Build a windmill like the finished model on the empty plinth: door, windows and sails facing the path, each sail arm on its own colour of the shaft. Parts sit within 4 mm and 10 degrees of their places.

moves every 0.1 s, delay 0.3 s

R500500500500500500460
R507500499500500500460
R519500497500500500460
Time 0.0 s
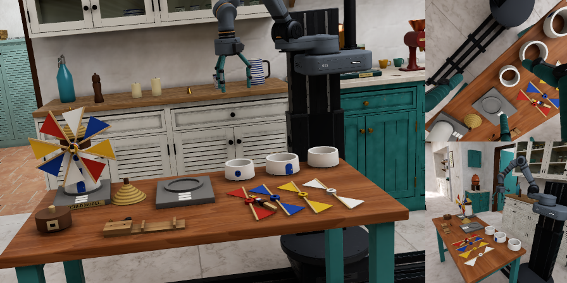C514 R512561712500600500599500511128e547450742

R535499493500500500460
R549498489500500500460
R558498487500500500460
R562498488500500500460
R563498488500500499460
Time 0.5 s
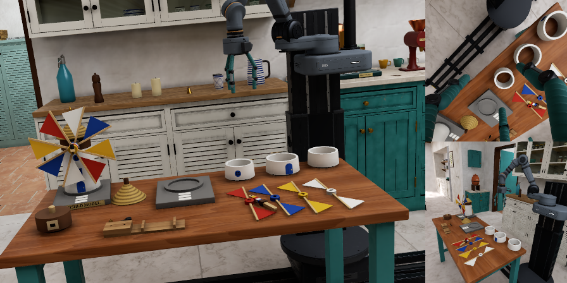C514 R523561710500600500599500511101e552448742

R563498488
R562499488e523496500
R563499487e517499501
R562499489e515501499
R563499490e515502496
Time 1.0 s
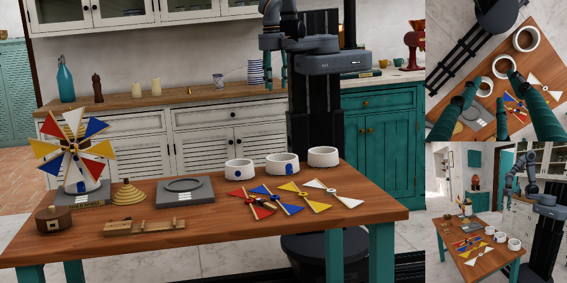C514 R557559704499600499599501510056e571442742

R564499490e516503493
R564500492e519504489
R565501494e523504486
R565501495e526504483
R565502496e529504482
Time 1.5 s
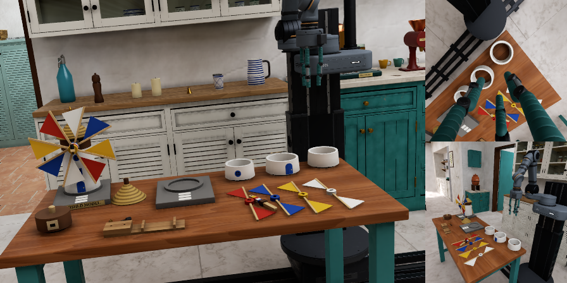C514 R591559700498600500599502510048e581442740

R565504499
R565506501
R566507501
R565508501
R565508502
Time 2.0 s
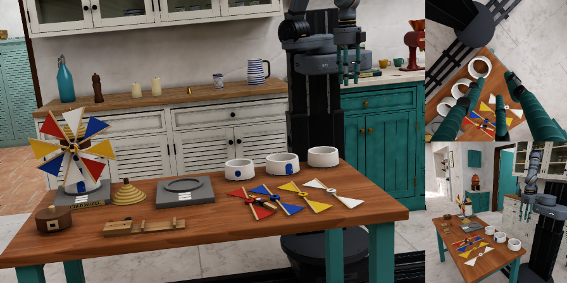C514 R626560700499600500599501510048e597444731

R564509504
R565510504
R561509504
R556508503
R545507503
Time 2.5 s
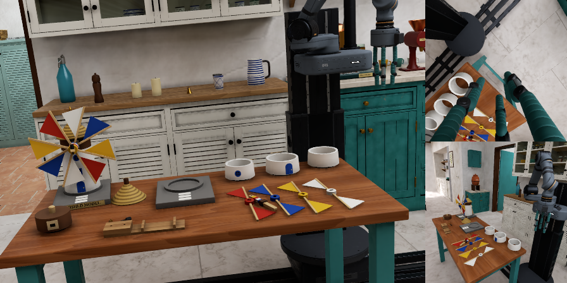C514 R661565702499600500599501511048e621450723

R532505502
R517502500
R506501499
hold
hold
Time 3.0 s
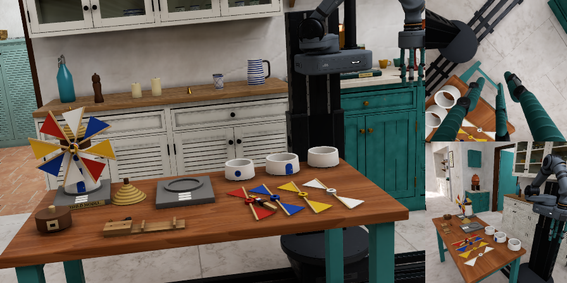C514 R686569705499600500599501511048e642457720

hold
R499499500
hold
R499499501500499500500
hold
hold
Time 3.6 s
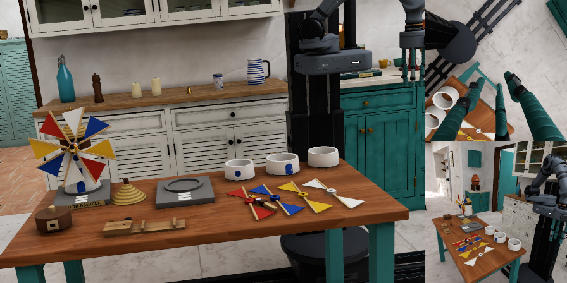C514 R686569704500600500599500511048e642458720

hold
B500498500
B500493500
B500486500
B500478500
B500471500
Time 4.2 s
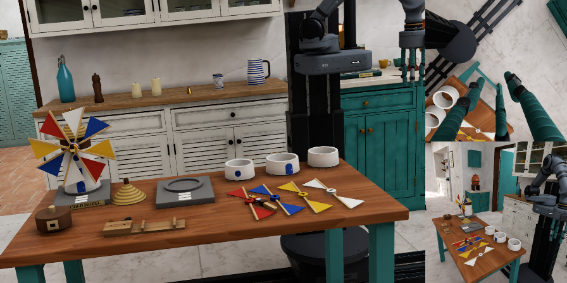C514 R686569705500600500599500511048e642457720

B500464500
B500458500
B500452500
B500447500
B499442499
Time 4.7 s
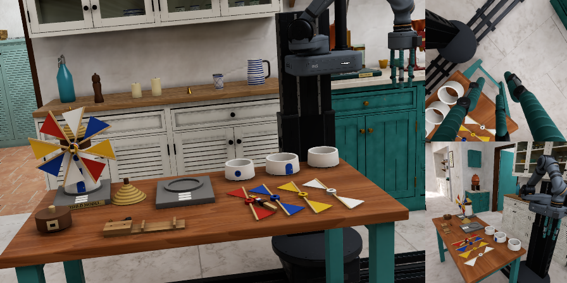C514 R673569703500600500599500511048e629458718

B499439499
B500436500
B500432500
B500430500
B500430500
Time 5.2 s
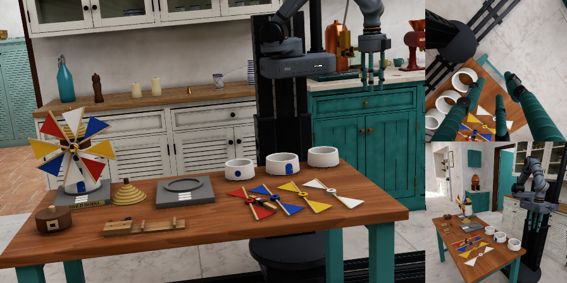C514 R643569700500600500599500511048e599458716

B500430500
B500430499
B500431499
B500433500
B500437500
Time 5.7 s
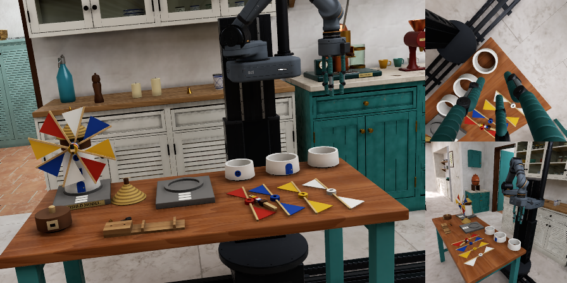C514 R604569696500600500599500511048e561457711

B500441500
B500444500
B500449500
B500455500
B500461500
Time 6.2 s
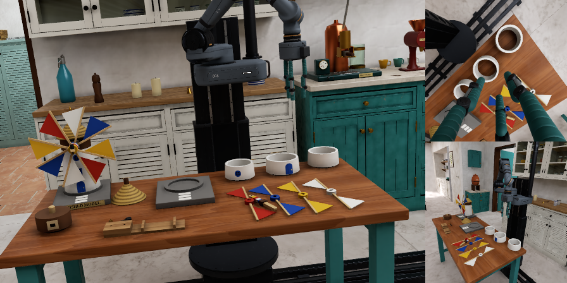C514 R568568692500600500599500511048e525457708

B500467500
B500474500
B500482500
B500489500
hold
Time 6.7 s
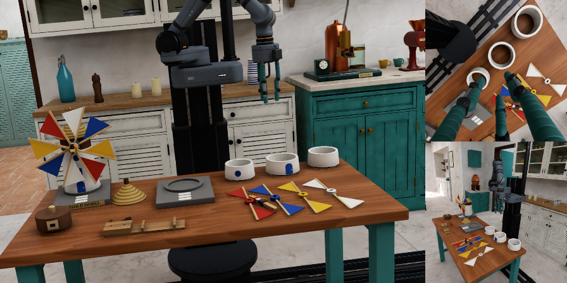C514 R545568690500600500599500511048e501457705

hold
hold
R500502500
R499506500e500506500
R499511500e500513500
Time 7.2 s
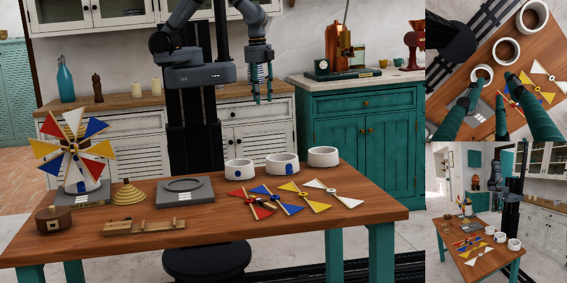C514 R539569689500600500599500511048e496457705

R500517500e499517500
R501522500e500521500
R500526500e501524499
R500526500e501524499
R500524500e500523499
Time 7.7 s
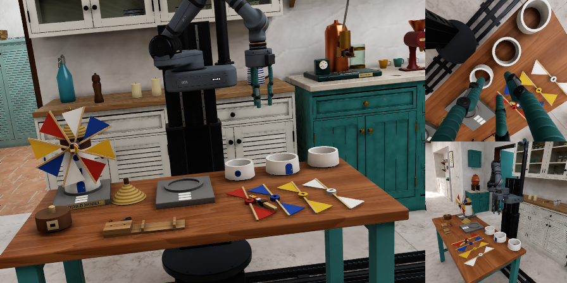C514 R539573689500600500599500511048e496462705

R500522500e500522500
R500521500e499521500
R500522500e500522500
R500522500e500522500
R500521500e499521500
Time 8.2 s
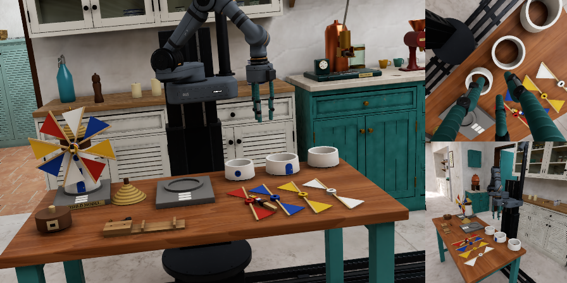C514 R539587689500600500599500511048e496475704

R500522500e500522500
R500521500e499521500
R500522500e500522500
R500522500e500522500
R500522500e499522500
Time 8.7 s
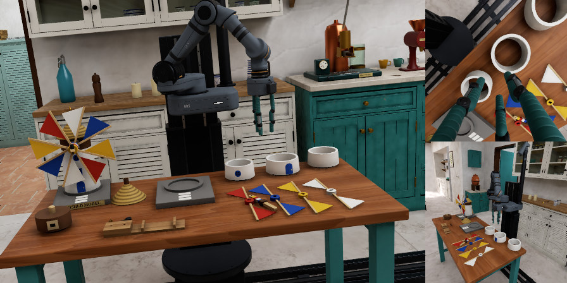C514 R539599689500600500599500511048e496487704

R500520500e498521501
R500516500e498518501
R500511500e497513501
R500506500
hold
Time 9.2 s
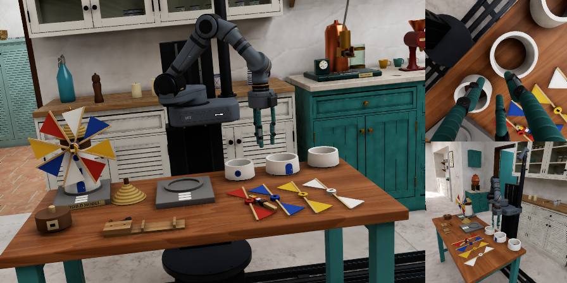C514 R539611689500600500599500511048e496500705

hold
hold
hold
R501508501500500500487
R502516502
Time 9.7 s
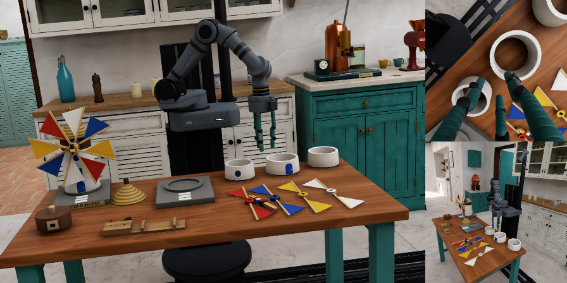C514 R539614689500600500599500511048e496503705

R503519503
R503519503
R502521502
R500522501
R500518500
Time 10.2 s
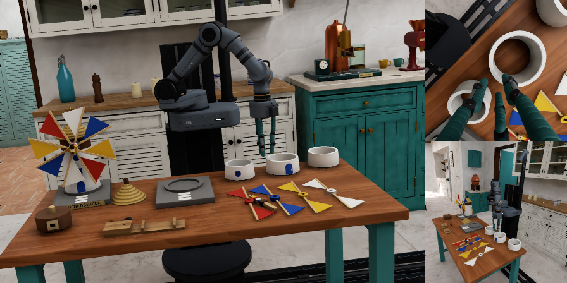C514 R540621690500600500599500511035e499506704

R500513500
R500509500
R500505499
hold
hold
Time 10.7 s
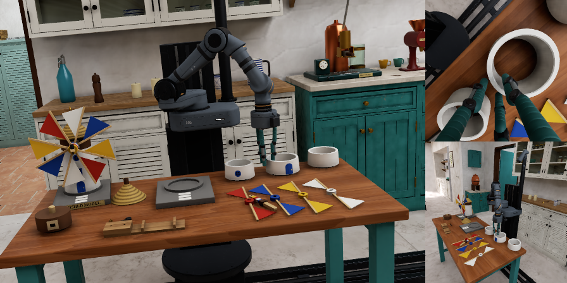C514 R541630691500600500599500511035e503512703

R500500500500501500475
hold
hold
hold
hold
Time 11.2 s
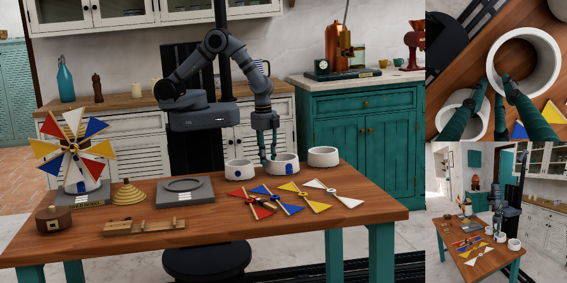C514 R541631690500600500599500510033e504512703

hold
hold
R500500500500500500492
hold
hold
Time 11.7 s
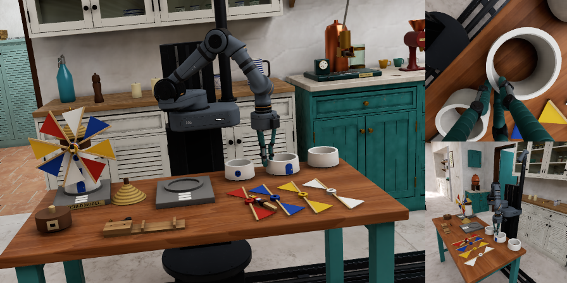C514 R541631690500600500599500510017e504513703

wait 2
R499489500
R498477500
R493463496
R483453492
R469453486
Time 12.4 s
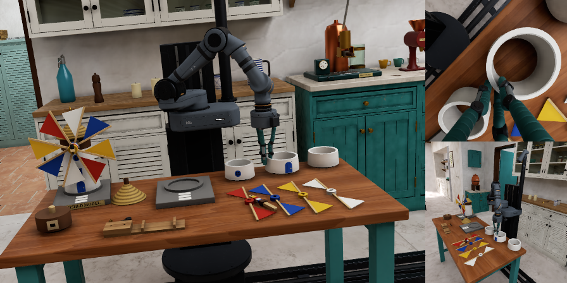C514 R540628690500600500599500510016e503511703

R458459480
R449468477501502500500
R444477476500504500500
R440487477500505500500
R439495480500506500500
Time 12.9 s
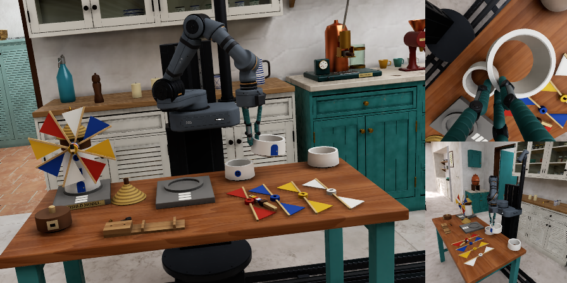C514 R525605683500600500599500510017e485498705

R438503481500506501500
R438509483500505501500e468503501
R438512484500505500500e470503499
R438513485499505500500e472504497
R440515484499505500500
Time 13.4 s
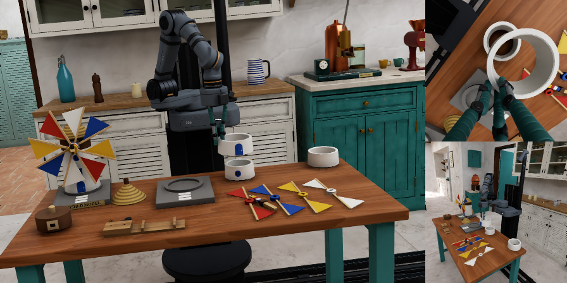C514 R493602670500600500600500500016e463492705

R441517484500504500500
R445517486
R451517487
R465515491
R479512495
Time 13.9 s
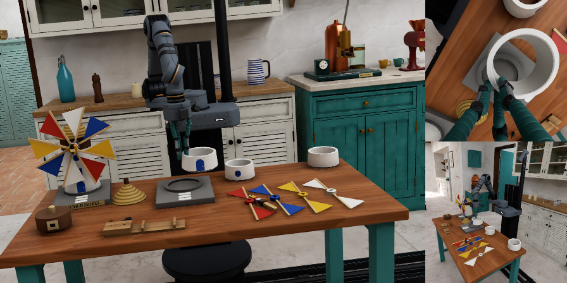C514 R459611661500600501600500492016e447495702

R491507497
hold
hold
hold
R502506502499500498500
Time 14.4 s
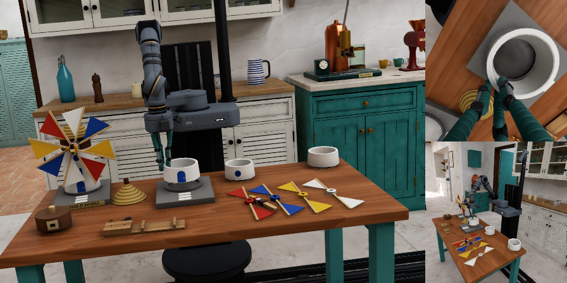C514 R446618657500600500600500492016e440500696

R503513504498499497500
R502512503
R501506501
R500504500500500499500
R500504500
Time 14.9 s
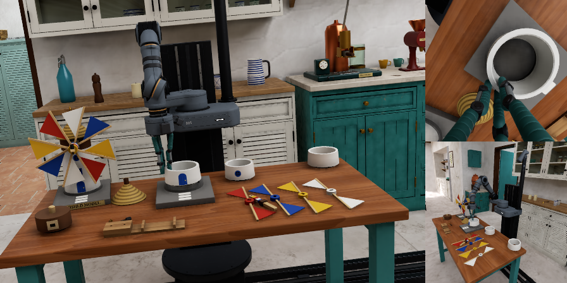C514 R446621658502600499600498493016e439501696

R500504500
R500503500
R500502500
hold
hold
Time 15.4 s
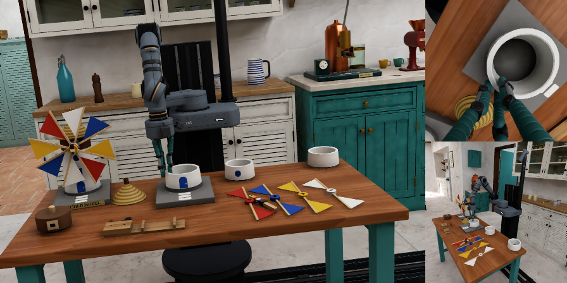C514 R446624658502600498600498493016e440502694

R500500501500500500518
hold
R501500500
hold
hold
hold
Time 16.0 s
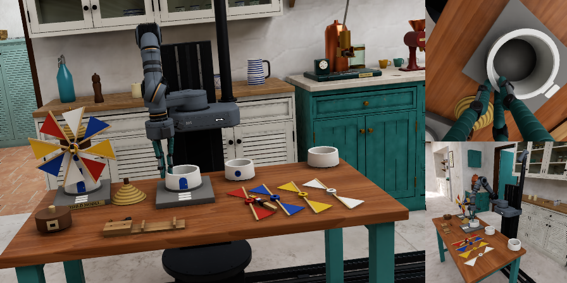C514 R446625658502600498600498493021e440503693

hold
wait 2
R500489500
R500479501500500500513
R504475502
R512477503
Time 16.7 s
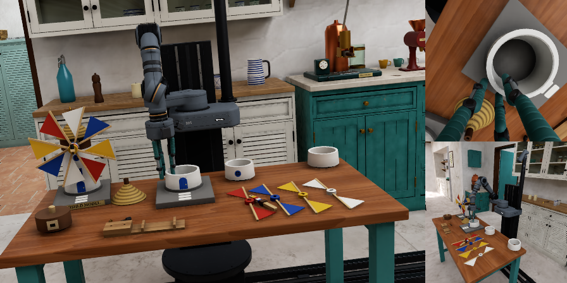C514 R447625658502600498600498493034e440503693

R529482506500498500500
R545487511500496500500
R557490514499493499500
R561493515498491499500
R562495515498490499500e526500508
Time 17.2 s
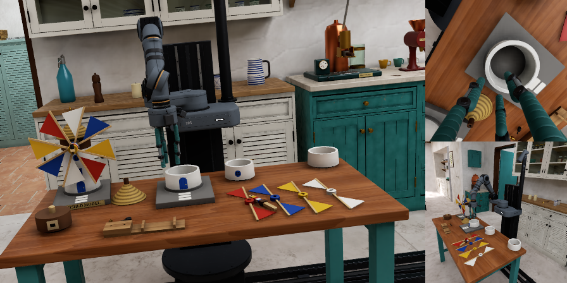C514 R453613660502600498600497494048e442496701

R564497515498490499500e528501505
R564498515498490498500
R564499514499489498500
R563499514498489499500
R563499515498490499500
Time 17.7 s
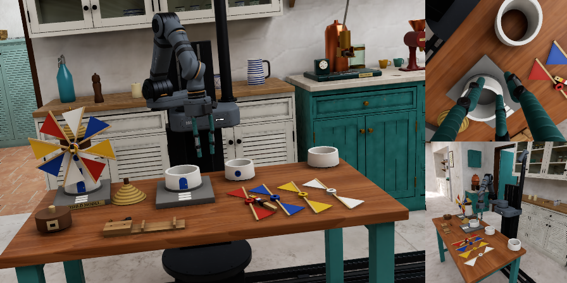C514 R485609669503600494599497510047e457494706

R564500515498490499500
R564502514498490499500
R564503514497490499500
R564504514497490499500
R564505515498489499500e541518503
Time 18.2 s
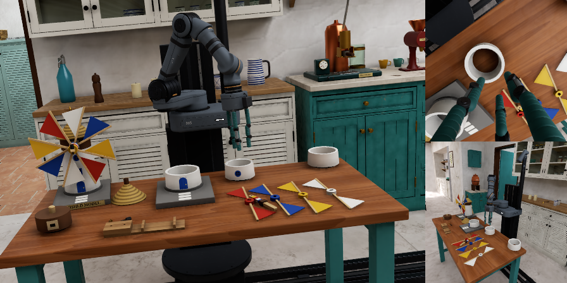C514 R520609678506600492595497530047e477496706

R563506515498489499500e541520504
R561506516497490499500e545519505
R561507517497491499500
R558509516497492499500
R551510514498494499500
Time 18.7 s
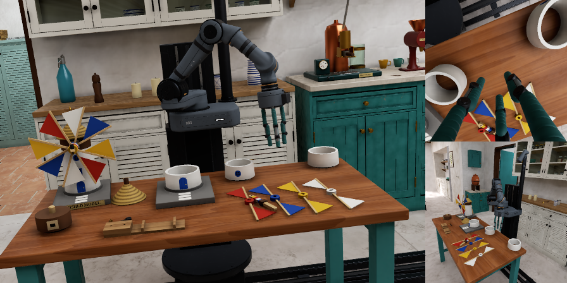C514 R555611687508599489588499548047e502505707

R537510510
R523510505
R510506501
hold
hold
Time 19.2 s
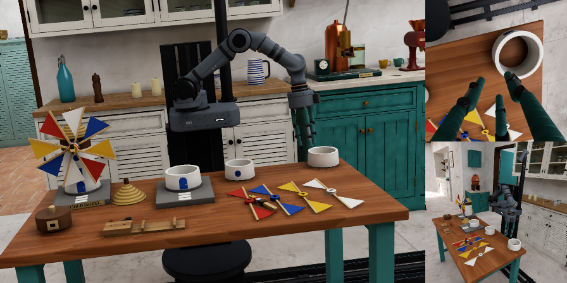C514 R583616696509599487581501558047e525515711

R499499500500499499500
R500500500
hold
hold
R503499497501496501500
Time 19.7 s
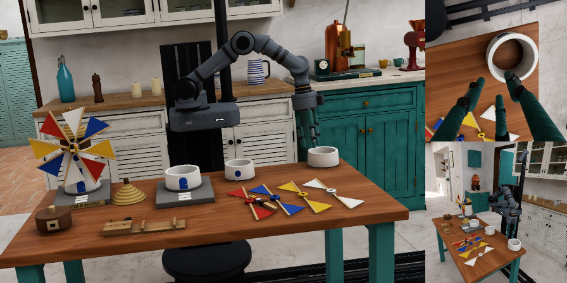C514 R586618697510599486581500559047e527516711

R506498494502491503500
R509497492503484505500
R511497491504478506500
R511500491505476506500
R509503493505478506500
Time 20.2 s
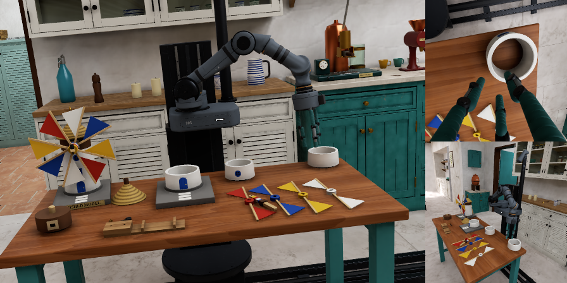C514 R587617695509599488577501564047e528517710

R506506496504482504500
R502509499503488502487
R500511500501494501500
R500513499
R500517500
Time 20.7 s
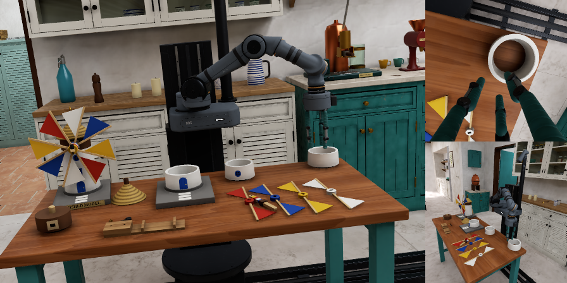C514 R592618692501600499546501589047e538521704

R500521500
R500519500
R500514500
R500508500
R500504500500500500475
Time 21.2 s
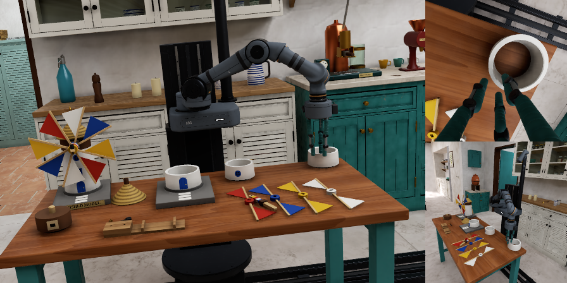C514 R592626692500600500541500591034e541526703

hold
hold
R500500500
hold
hold
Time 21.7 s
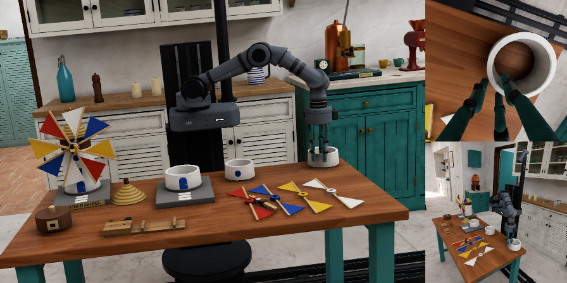C514 R592631692500600500541500591030e542529703

hold
hold
R499492499500500499504
R496483499500501499500
R485478497500504500500
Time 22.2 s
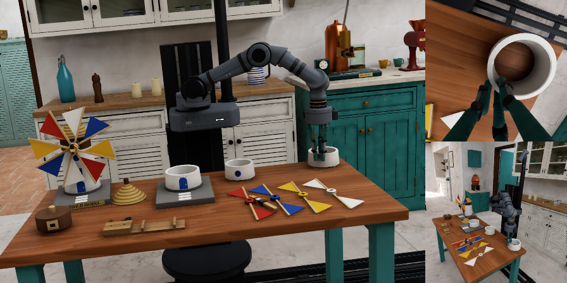C514 R592631692500600500541500591016e542529703

R472476494500510500500
R461475491501522500500
R456474490502533500500
R456476490502538500500
R457478491501540501500
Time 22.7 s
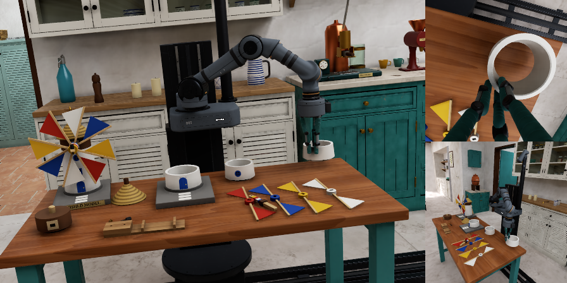C514 R584621689501600499551501586016e534521702

R458480491501540501500e463484498
R458482491501540501500
R456484491501540500500
R455487491501540500500
R455490492501539500500
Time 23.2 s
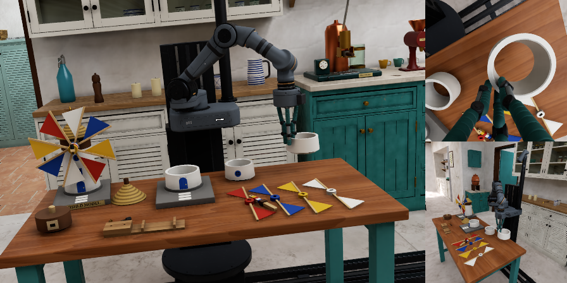C514 R560609683500600499596500529016e512508700

R455492492501540500500
R455495492500540500500
R454498492500540500500
R453499493500539500500
R453499494501539500500
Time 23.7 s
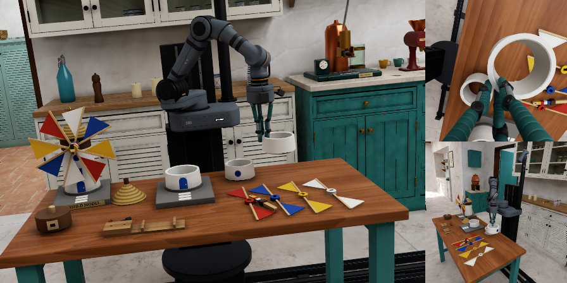C514 R536603678501600500589499455016e492500701

R453498494501540500500
R454498495500539500500
R454498495500539501500
R453498496500540501500
R453498496500540500500
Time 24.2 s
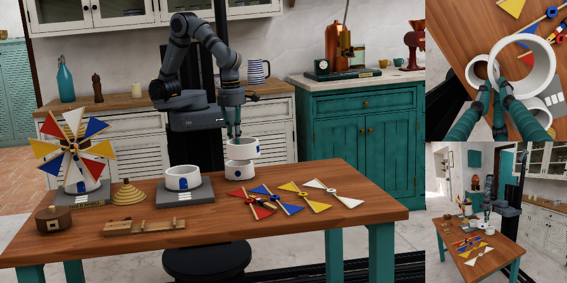C514 R510603673501600501533500406016e473495703

R452498496499538500500
R452499496500532501500
R453501497500525501500e475501509
R463504497500515501500
R477504499499505501500
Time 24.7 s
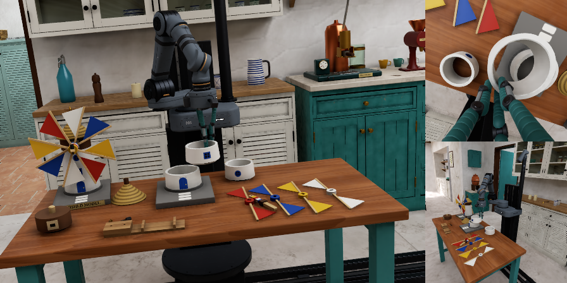C514 R484602670501600500461501408016e457492707

R490503499499501501500
hold
R499499500
hold
R500501500
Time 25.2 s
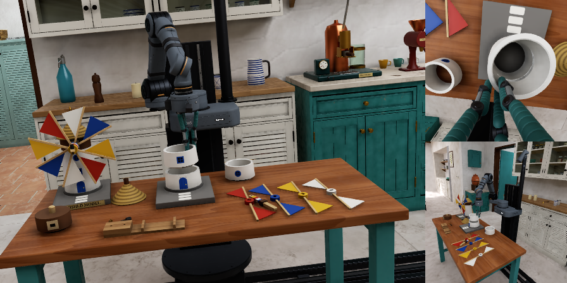C514 R470604669501600500443501418016e448492709

R501510500499499501500
R502517500498499502500
R501515500
R501507500
R500504500
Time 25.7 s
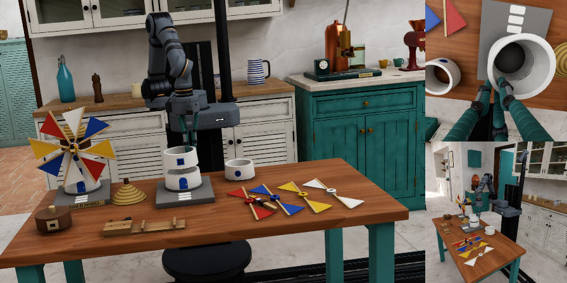C514 R470608669500600500444500417016e449493708

R500504500
R500504500
R500504500
hold
hold
